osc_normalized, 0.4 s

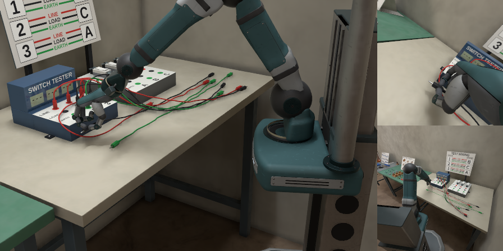R 641 24 45, 10 21 -97, 96 -28 3, 0, tips 18 35 106, 18 57 108, 6 44 67. Base. Camera 203 1272 667, 10 -90 -43, -99 -11 -1

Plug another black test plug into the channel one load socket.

[0.111, -0.114, 0.224, -0.289, -0.146, 0.274, 1.00, 0.001, 0.020, -0.007, 0.002, -0.016, -0.006, 0.000, 0.007, -0.006, 0.000, 0.000, 0.000]
